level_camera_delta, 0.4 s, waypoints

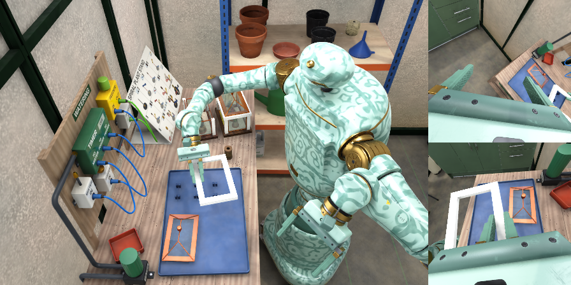R -108 969 777, 13 67 -73, -98 -1 -19, 19. L 164 792 404, -56 77 -30, -58 -11 81, 110. Base. Camera 1154, -4 71 70, 100 5 0

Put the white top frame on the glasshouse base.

R481424628500501499481 L500500500500500500500 B500500500
